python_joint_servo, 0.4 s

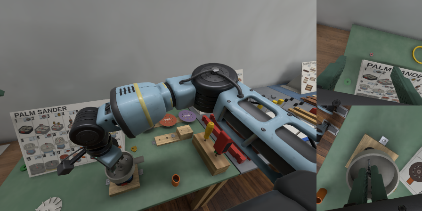R joints 122 -1 -103 94 101 -76 137, 394 83 158, 0 1 -100, 70 71 1, 8. L joints 137 55 -102 70 -88 71 15, 653 464 369, 56 0 -83, 0 -100 0, 78. Torso joints 455. Base. Head -16 36. Camera 168 -24 566, 77 -22 -59, -28 -96 0
right.servo_j([2.132, -0.011, -1.795, 1.640, 1.757, -1.327, 2.384])
right.gripper.move(0.008)
left.servo_j([2.384, 0.965, -1.775, 1.222, -1.540, 1.241, 0.260])
left.gripper.move(0.078)
torso.move(0.455)
base.move(0.000, 0.000, 0.000)
head.move(-0.280, 0.637)

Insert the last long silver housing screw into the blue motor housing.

right.servo_j([2.117, -0.014, -1.808, 1.640, 1.741, -1.314, 2.388])
right.gripper.move(0.000)
